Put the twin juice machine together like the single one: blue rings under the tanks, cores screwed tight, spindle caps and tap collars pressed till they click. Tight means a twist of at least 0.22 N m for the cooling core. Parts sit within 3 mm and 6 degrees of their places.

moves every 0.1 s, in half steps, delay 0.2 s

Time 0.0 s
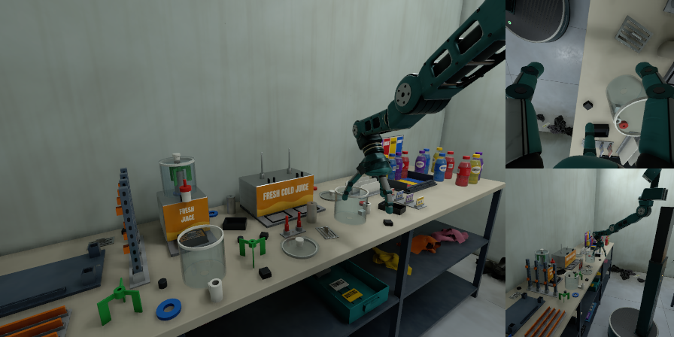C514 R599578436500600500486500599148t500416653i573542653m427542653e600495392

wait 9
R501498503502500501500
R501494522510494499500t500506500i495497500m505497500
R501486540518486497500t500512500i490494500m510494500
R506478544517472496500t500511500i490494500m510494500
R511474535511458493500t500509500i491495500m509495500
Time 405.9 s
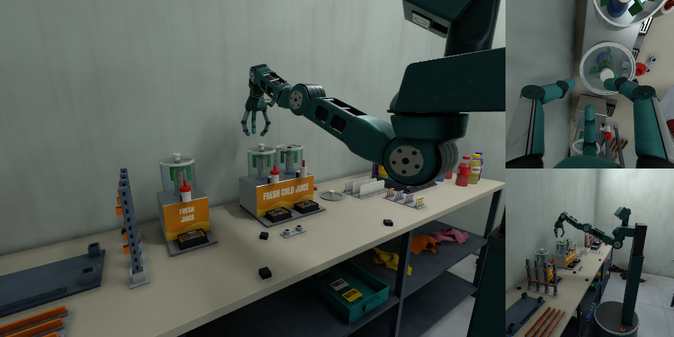C514 R500524505493599508513509401052t500466653i530517653m471517653e542494434

B493500553
B492500558
B492500564
R499500498 B491499569
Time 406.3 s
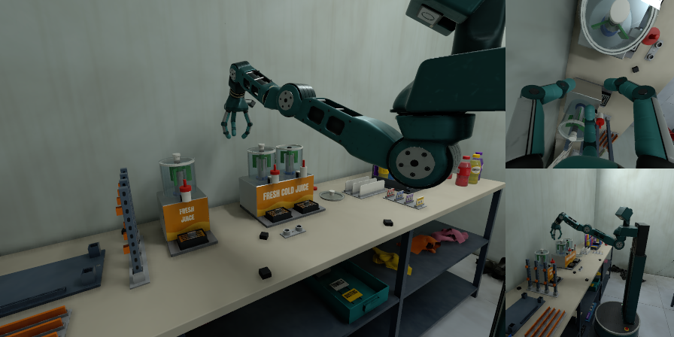C514 R480524487492599507528509404052t500466653i530517653m471517653e532495424

B490499573
B490499575
B490499578
B489499581
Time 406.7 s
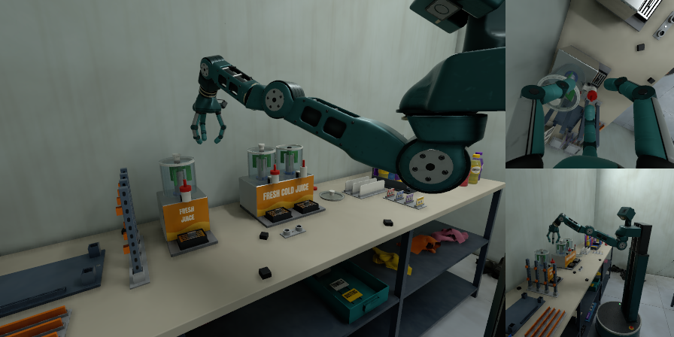C514 R456524456491599505547508412052t500466653i530517653m471517653e521495406

B489499583
B489499585
R500498498 B489499586
B488499586
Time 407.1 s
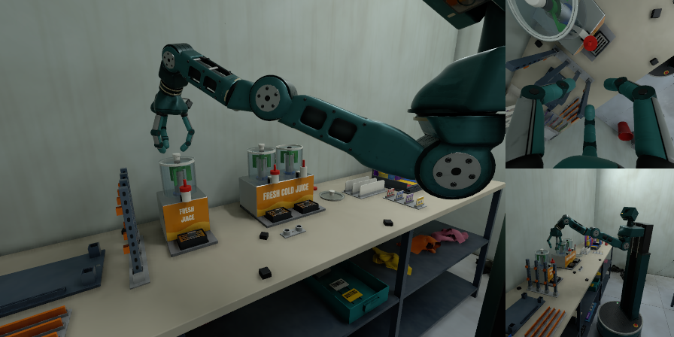C514 R438524415490599502567508426052t500466653i530517653m471517653e513495383

B489499585
B489499583
R499500502 B489499582
B489499580
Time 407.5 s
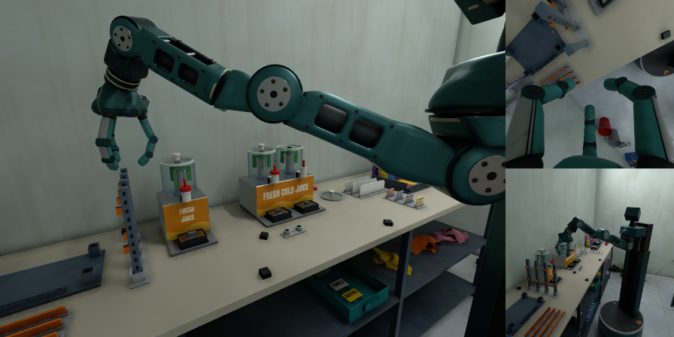C514 R430524368489599500584509446052t500466653i530517653m471517653e510495356

B490499577
B490499574
B491499570
B491499566
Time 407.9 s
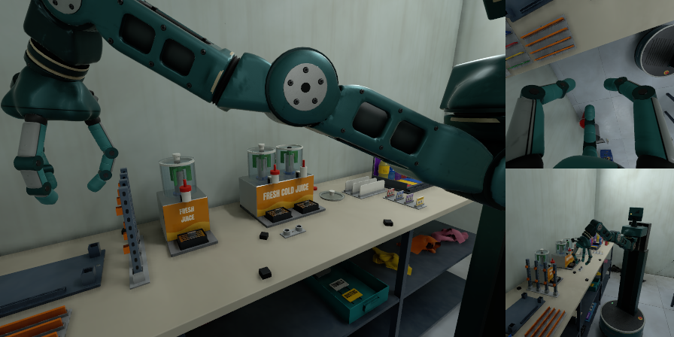C514 R433524325490599497594509467052t500466653i530517653m471517653e515495332

B492499561
B493499556
R500500503 B493499550
R497500503 B494499545
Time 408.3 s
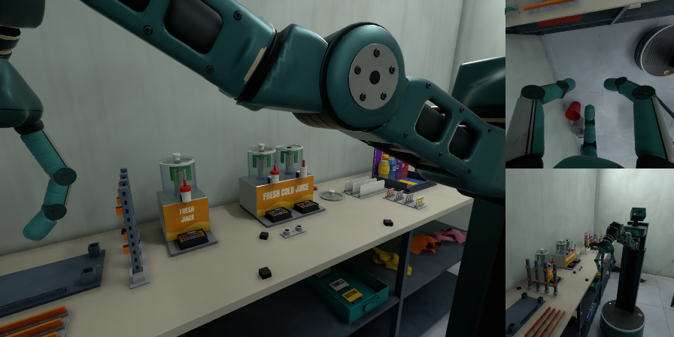C514 R444524290491599495599509487052t500466653i530517653m471517653e523495312

B495500539
B496500533
R499500501 B496500527
B497500521
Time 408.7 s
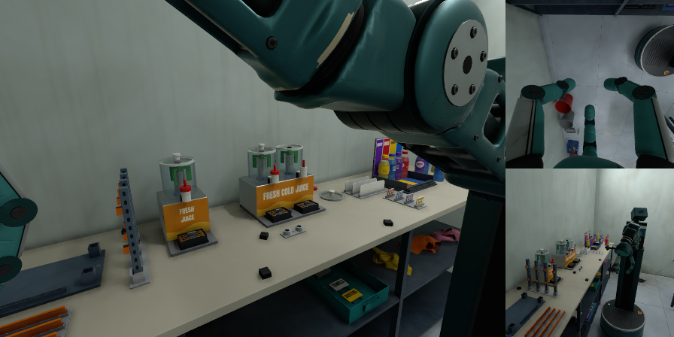C514 R454524269491599494600509500052t500466653i530517653m471517653e530495300

B498500513
R500500503 B499500506
B498500499
B492500489
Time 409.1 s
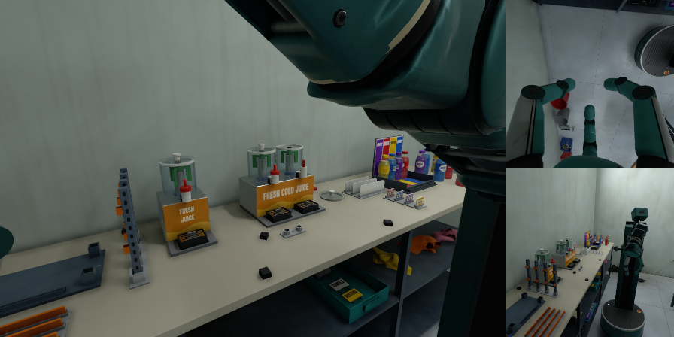C514 R460524260492599493599509505052t500466653i530517653m471517653e535494295

B483500477
R504496505 B475500466
R505494509 B468501456
B460502446
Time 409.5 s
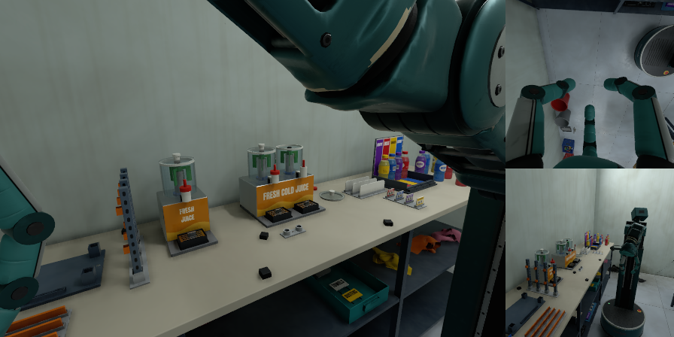C514 R460525269492599494600508501052t500466653i530517653m471517653e536494300

R500498503 B454502440
R501498501 B449503434
B446504428
B443504424
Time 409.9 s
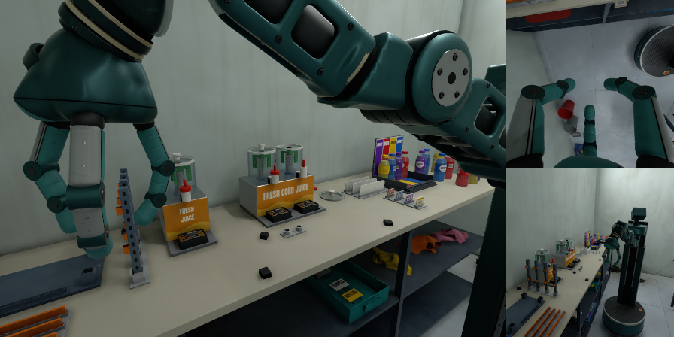C514 R467524305491599495598508485052t500466653i530517653m471517653e546494320

B441504424
B440504422
R501498498 B441505423
B442504424
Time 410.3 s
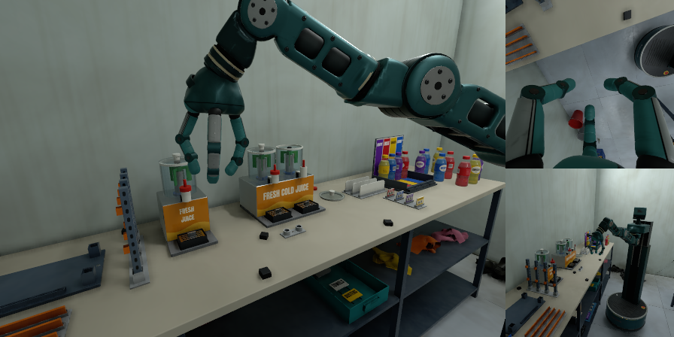C514 R486524352490599497592508462052t500466653i530517653m471517653e565494348

B445504430
B449504435
B454503442
R497502497 B461502451
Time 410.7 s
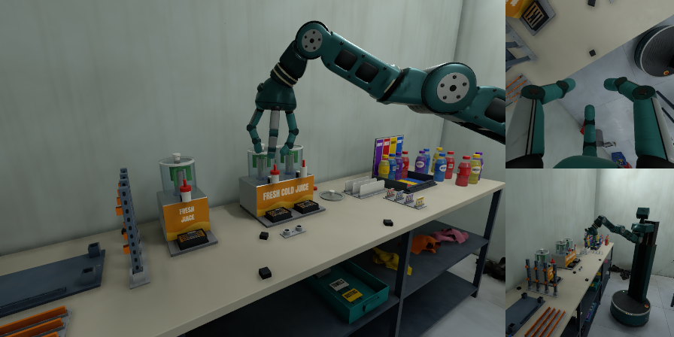C514 R515524392489599500581509442052t500466653i530517653m471517653e592494370

Re498510500 B468502459
R494502497 B475502467
B482501479
R496502498500500500500 B491501490
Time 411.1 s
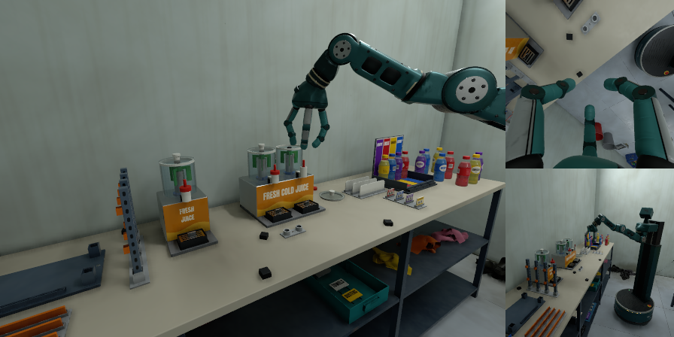C514 R538524414489599501571509431052t500466653i530517653m471517653e612495382

R496502496 B500501493
B509501483
B519500466
R498504508 B528499449
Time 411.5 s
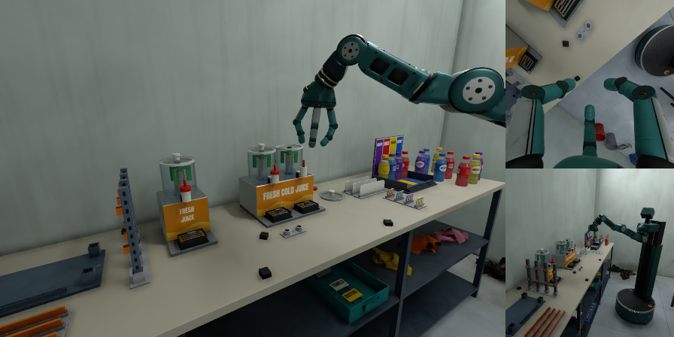C514 R543523418489599502569509428052t500466653i530517653m471517653e618495384

B535499436
B539498430
R500500502 B541498427
B539498430
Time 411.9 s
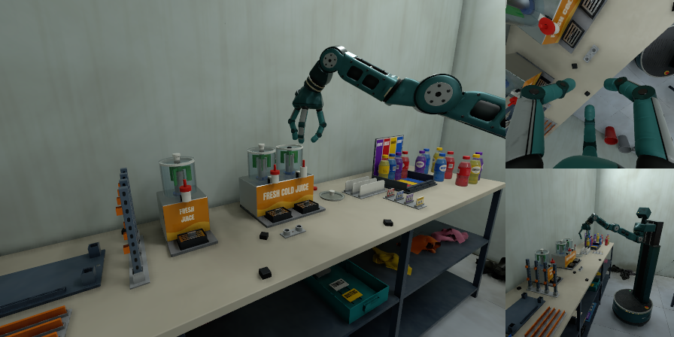C514 R542524448490599503558509419052t500466653i530517653m471517653e612496400

B535498436
B529498446
B521499460
R501498496 B511499478
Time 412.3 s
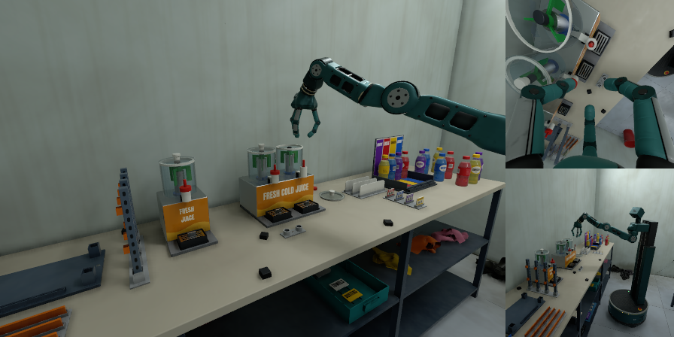C514 R549524486491599505541508409052t500466653i530517653m471517653e609496426

R499496492e499498496
Re499496496 B501499500
B501499500
R498502501 B503499498
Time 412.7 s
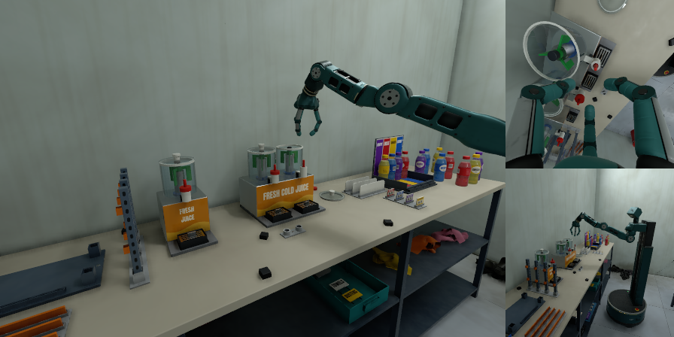C514 R553524497491599505536508407052t500466653i530517653m471517653e609496436

B504499495
B505499493
B505499491
B506499490
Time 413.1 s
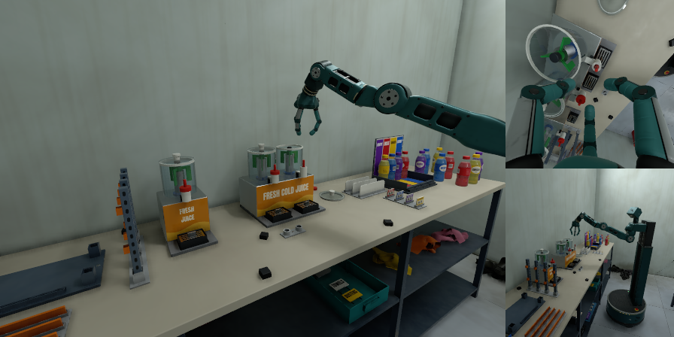C514 R554524499491599506535509407052t500466653i530517653m471517653e609496437

B507499489
B507499488
B508499487
B509499486
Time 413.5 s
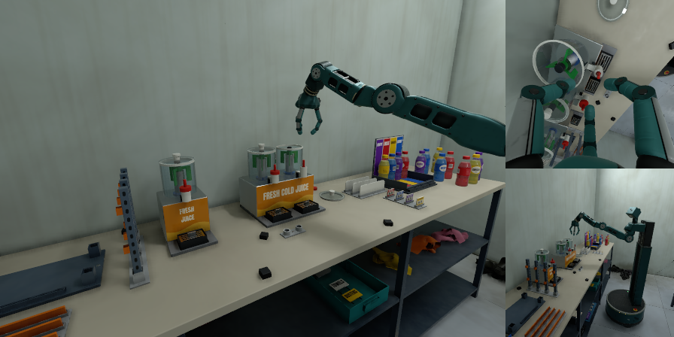C514 R556524504491599506532509406052t500466653i530517653m471517653e609496441

B509499486
B509499485
B510499484
B510499484
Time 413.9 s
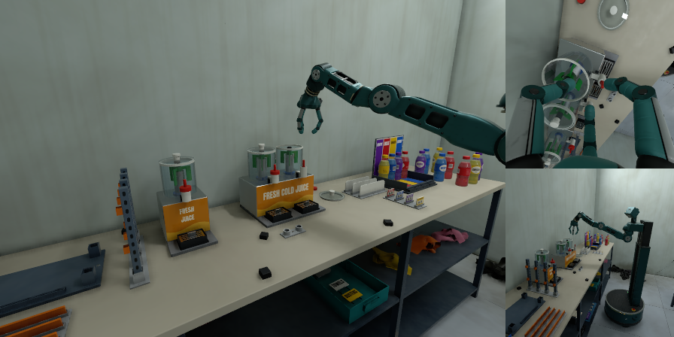C514 R560524513491599507527509404052t500466653i530517653m471517653e610496447

B510499484
B510499483
B510499484
B510499484
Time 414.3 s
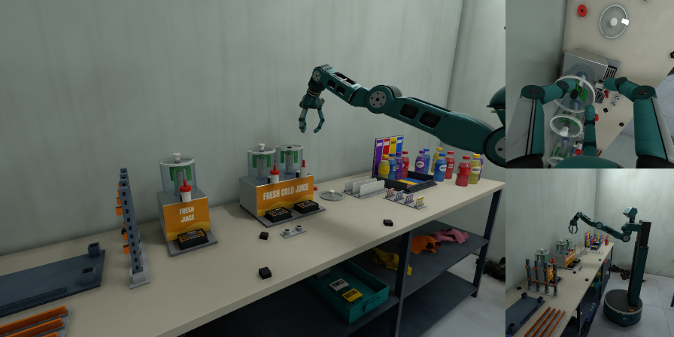C514 R564524522492599507522509403052t500466653i530517653m471517653e611496454

B511499484
B510499484
B510499484
B509499484
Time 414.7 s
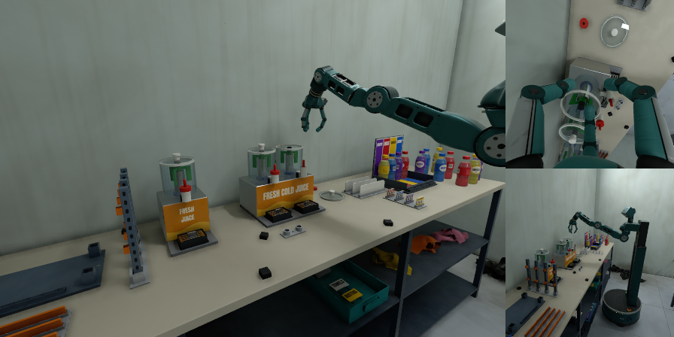C514 R569524532492599507517509402052t500466653i530517653m471517653e612496461

B509499486
B508499487
B508499487
B507499488
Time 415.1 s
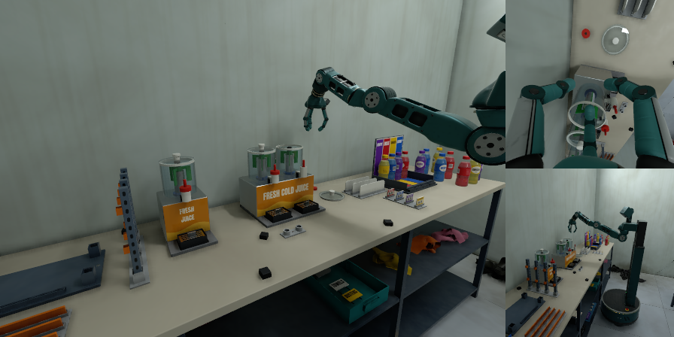C514 R574524540492599508513509401052t500466653i530517653m471517653e614496467

B506499489
B506499490
B505499491
B504499493
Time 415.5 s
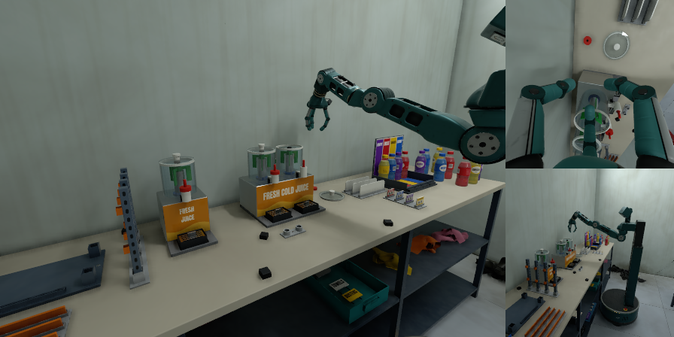C514 R578524546493599508509509401052t500466653i530517653m471517653e615496472

B503499494
B502499495
B501499497
hold
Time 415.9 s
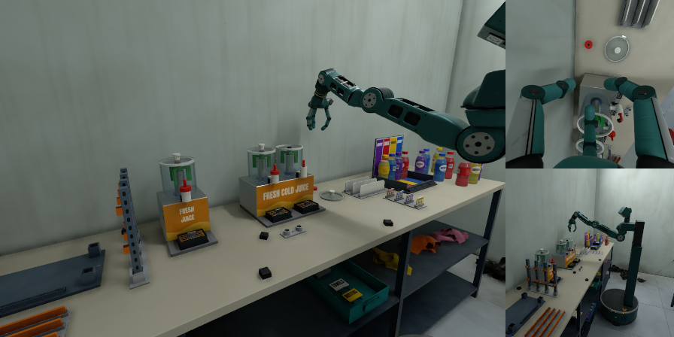C514 R580524549493599508507509401052t500466653i530517653m471517653e616496475

hold
hold
B500500500
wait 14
R492492513509500506500
R488488524514500509500
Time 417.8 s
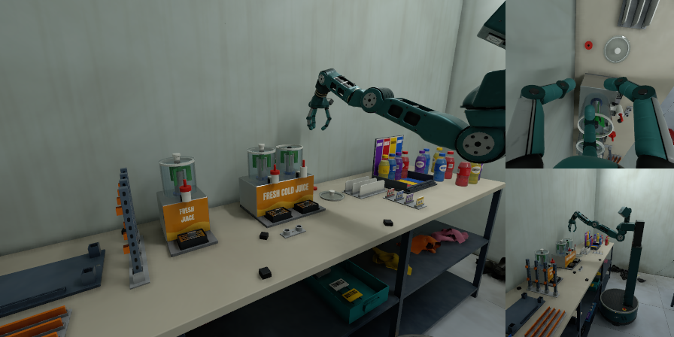C514 R581524549493599508507509401052t500466653i530517653m471517653e616496475

R496512518508502504500
R509538508498504497500
R514570509490504493500
R514592515488504494500
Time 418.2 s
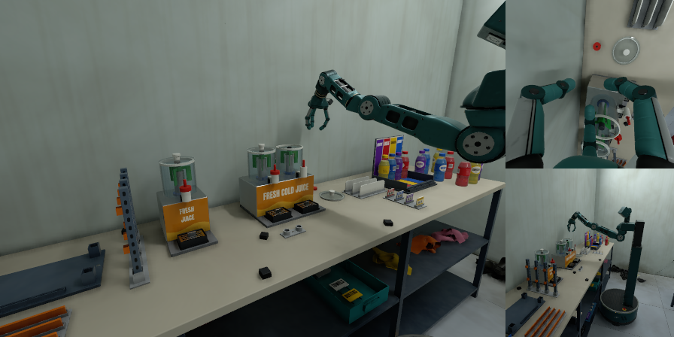C514 R579525553490598514506515401052t500466653i530517653m471517653e615502477

R515604516490504493500
R514604515492504493500
R513604510494502495500
R512604509495502496500
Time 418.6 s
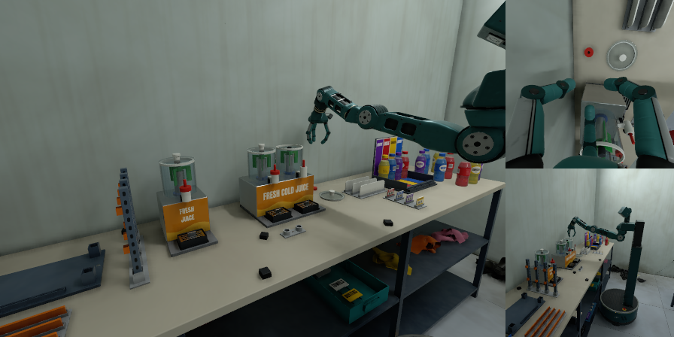C514 R583545555495600506503507400052t500466653i530517653m471517653e616511480

R513604508498502497500
R513602508502500499500
R509604508506498501500
R503604510508498504500
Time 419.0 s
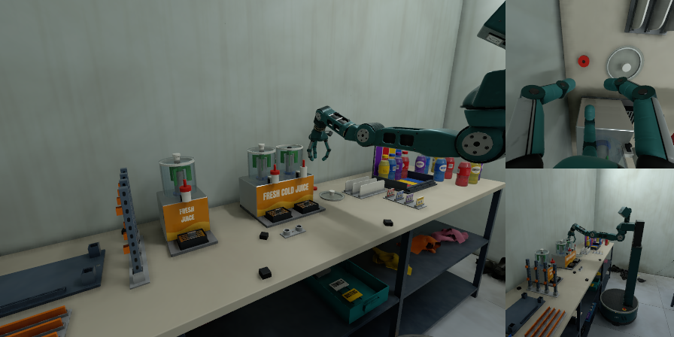C514 R586568557498600504502504400052t500466653i530517653m471517653e617528482

R498602517511496504500
R494598525511496504500
R492584523510496503500
R493564518507496502500
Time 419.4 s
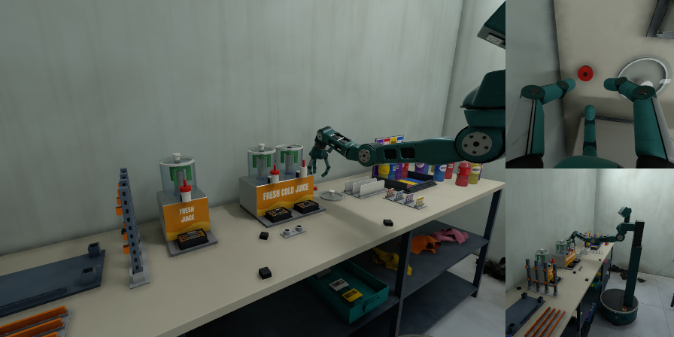C514 R586591561496599510504510401052t500466653i530517653m471517653e619548480

R494536509
hold
hold
hold
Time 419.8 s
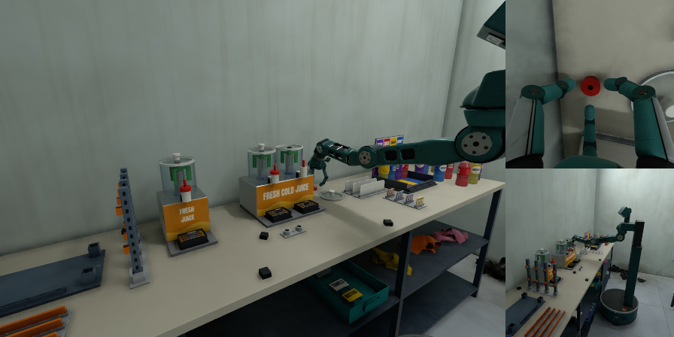C514 R585603564494599513506513401052t500466653i530517653m471517653e619550480

hold
hold
R498508501
R496518501
R496526501
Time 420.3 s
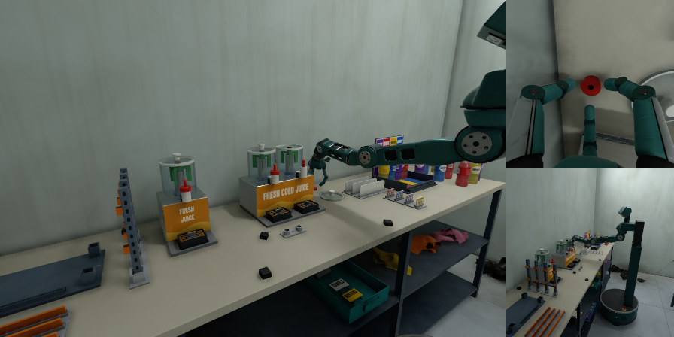C514 R585603564494599513506514401052t500466653i530517653m471517653e619550480

R498528501
R500520500
hold
hold
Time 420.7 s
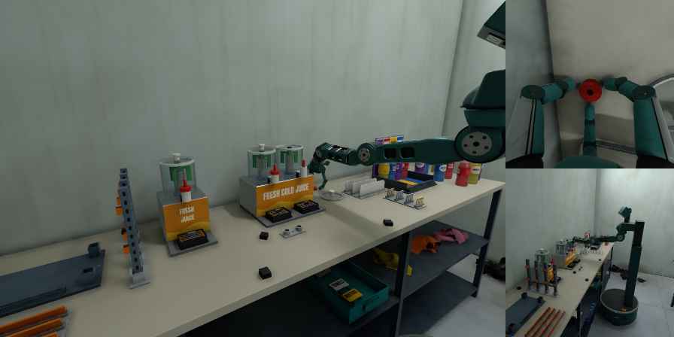C514 R584608564494599513506514401052t500466653i530517653m471517653e619547480

Rt500503500i498499500m503498500
Rt500505500i496498500m505497500
Rt500505500
Rt500505500i496498500m505497500
Rt500505500i496498500m505497500
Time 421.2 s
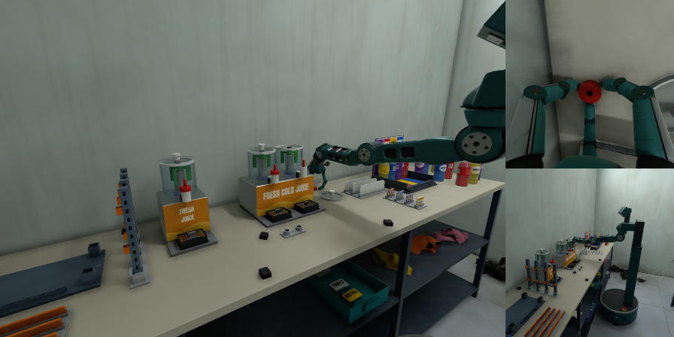C514 R584609564494599513506514401045t500469653i527516652m474515653e619547480

Rt500505500i496498500m505497500
Rt500505500i496498500m505497500
Rt500501499i499499499m502499499
Rt500511495i486492494m514492493
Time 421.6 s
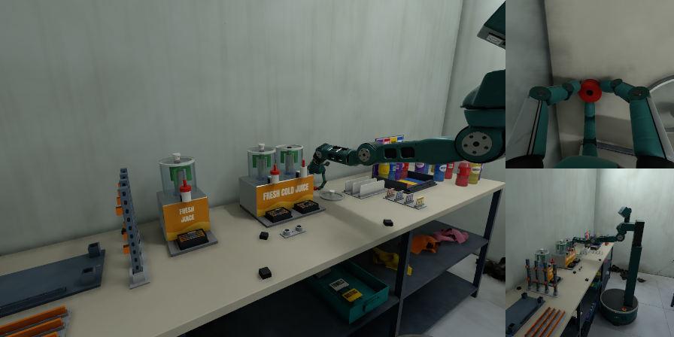C514 R584609564494599513506514401035t500474653i524514653m478513653e619547480

Rt500521490i474485485m526485484
Rt500527486i467481478m533481477
Ri469482479m531482478
Ri472484481
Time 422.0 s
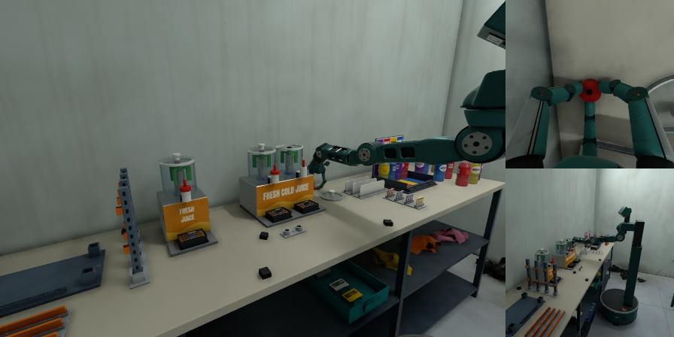C514 R584608564494599514506514401025t500480651i519511650m483510651e619547480

hold
Rt500522488i476486484m524486483
R502504499t500525486i475485482m526485481
R500496500
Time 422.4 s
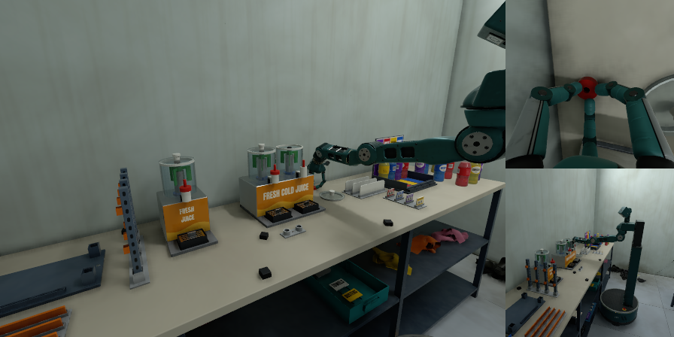C514 R584608564494599514506514401022t500477652i516509649m485508650e619547480

R500486500
R500476500t500523488i477487485m524486484
R500474497t500518491i484490490m518490489
R500484497
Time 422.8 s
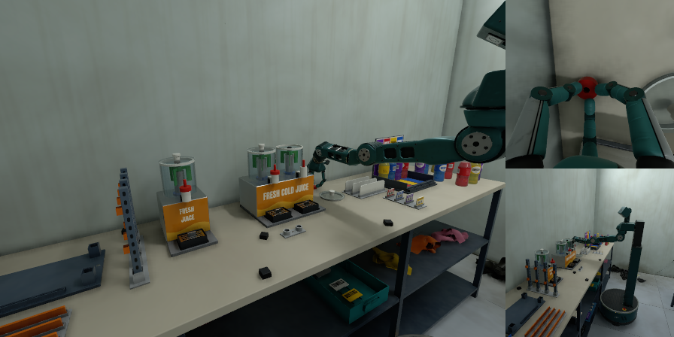C514 R584606564494599513506514401022t500477652i516509649m485508650e619547480

hold
hold
hold
hold
hold
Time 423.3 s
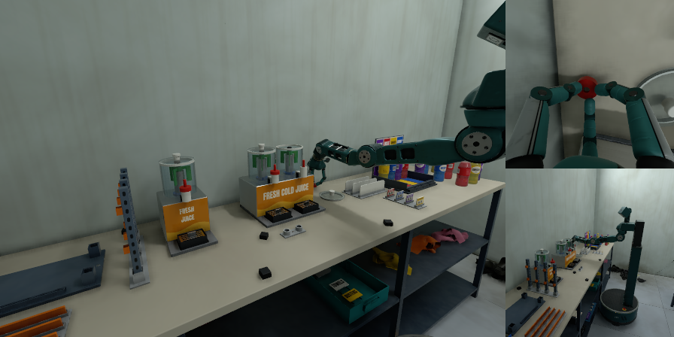C514 R584603564494599513506514401022t500477652i516509649m486508650e619549480

R500498500
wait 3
R500496500
R500490500e500490500
R501480502e500480500
R500470500e500470500
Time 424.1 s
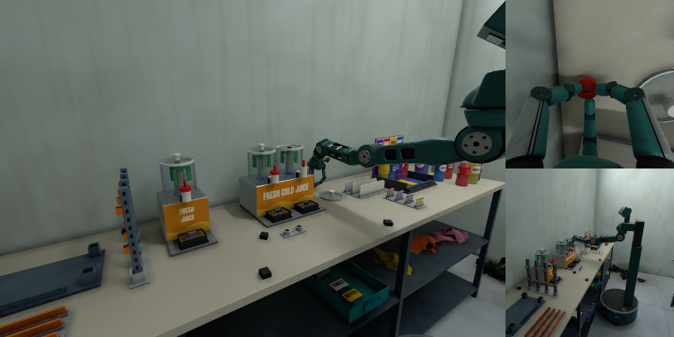C514 R584603564494599513506514401022t500477652i516509649m486508650e619549480

R500462500e500464500
R500454500e500464500
R500458500e500466500
R500466500e500468500
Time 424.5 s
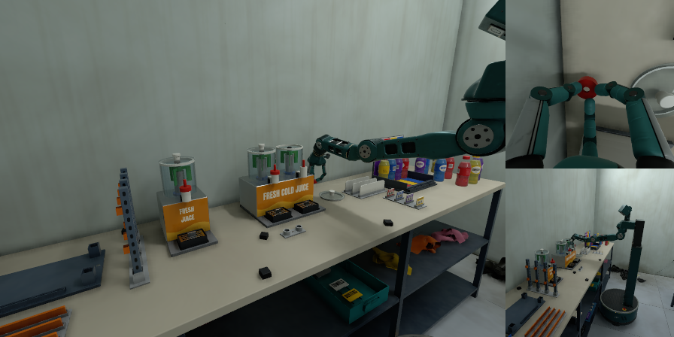C514 R584596564494599513506514401022t500477652i516509649m486508650e619543480

R502470499t500519491i482490489m519489488e502470499
R500464500t500521490i481489488m521488486e502466499
R500468500t500522489i479488487m522487485e500466497
R500468500t500523488i478487485m523486483e500466497
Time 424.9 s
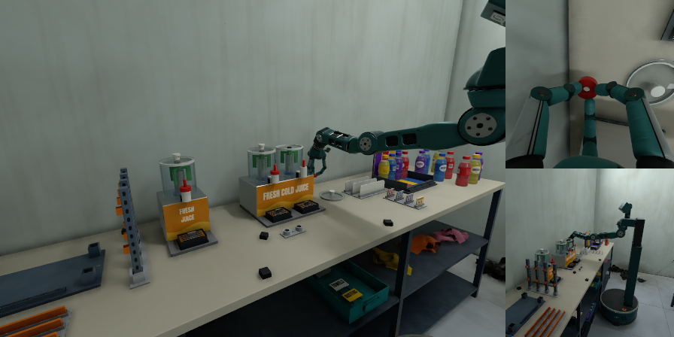C514 R584588564494599513506514401022t500477652i516509649m486508650e619536480

R500468500t500525487i476486484m525486482e502466499
R500468500e500468500
R500470500t500521489i481489487m521488486e502470499
R500468500t500518491i484491490m518490489e502470499
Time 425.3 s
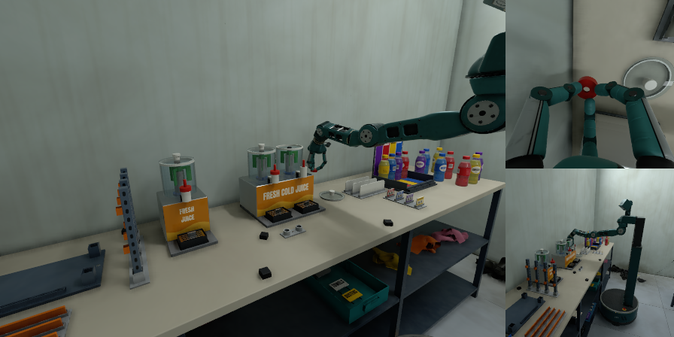C514 R584580564494599513506514401022t500477652i516509650m486508650e619528480

R500468500e502470499
R500470500e502470499
R500470500e502470499
R500472500e500470497
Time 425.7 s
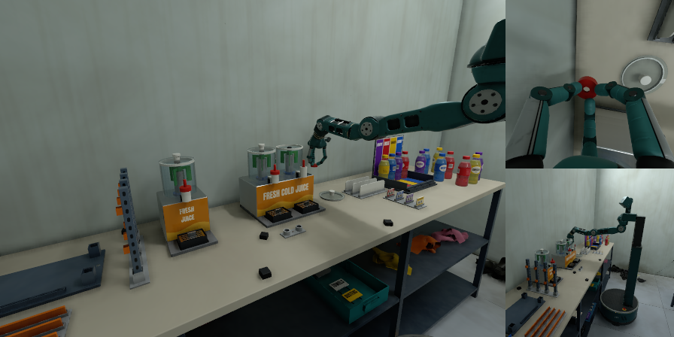C514 R584573564494599513506514401022t500477652i516509650m486508650e619521480

R500472500e502470499
R499468498e502470499
R500466500e502468499
R500470500e502468499
